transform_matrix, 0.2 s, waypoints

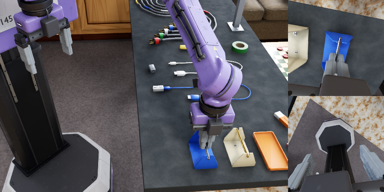R 288 -54 248, 0 0 -100, 0 -100 0, 94. L 647 123 57, 0 0 -100, -71 -70 0, 5. Camera 847 -355 655, -48 57 -67, 76 65 1
right matrix: 1.000 0.000 -0.001 0.288 0.000 -1.000 0.000 -0.054 -0.001 0.000 -1.000 0.248; gripper: 0.094
left matrix: 0.704 -0.711 -0.001 0.647 -0.711 -0.704 0.002 0.123 -0.002 -0.001 -1.000 0.057; gripper: 0.005

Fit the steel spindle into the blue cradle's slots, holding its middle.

right matrix: 1.000 0.000 -0.002 0.288 0.000 -1.000 0.000 -0.054 -0.002 0.000 -1.000 0.248
left matrix: 0.704 -0.710 0.007 0.647 -0.710 -0.704 -0.008 0.123 0.010 0.001 -1.000 0.055; gripper: 0.022
